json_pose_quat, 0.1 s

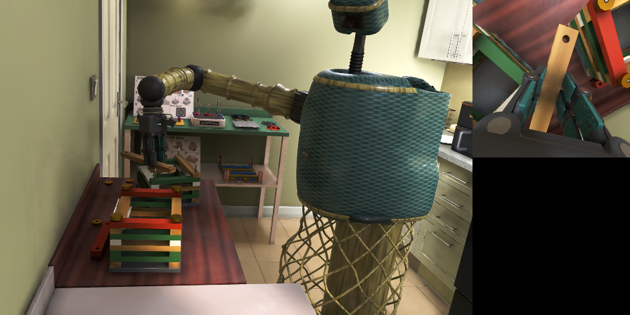R 688 -151 198, -4 18 -98, 85 52 7, 27. Base. Camera 990 1165 626, -40 -87 -29, -92 39 9
{"arm": {"position": [0.688, -0.151, 0.198], "rotation": [0.061, -0.487, -0.868, -0.072], "gripper": 0.027}, "base": [0.000, 0.000, 0.000]}

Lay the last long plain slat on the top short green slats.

{"arm": {"position": [0.691, -0.181, 0.208], "rotation": [0.055, -0.554, -0.827, -0.076], "gripper": 0.000}}
